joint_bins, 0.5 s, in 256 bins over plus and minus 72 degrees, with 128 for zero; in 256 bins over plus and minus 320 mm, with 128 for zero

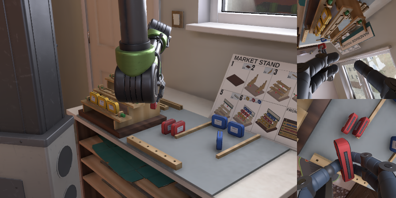R joints -3 -3 112 28 -105 98, 445 -183 1033, 4 -22 -97, 4 -97 22, 9, tips 0 -14 144, 12 12 146, -12 13 146. L joints 33 26 68 88 -81 150, 628 305 1174, 11 -92 -38, 91 -6 41, 25, tips 0 22 146, 12 -20 147, -12 -20 147. Torso joints 825. Base. Camera -649 -429 1419, 92 22 -33, 23 -97 -3

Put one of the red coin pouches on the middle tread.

108 159 93 128 127 106 15 128 128 128 128 128 128 128 128 128 128 128 128 128 128 128 50 128 128 128 128 128 128 128 128 128 128 128 128 128
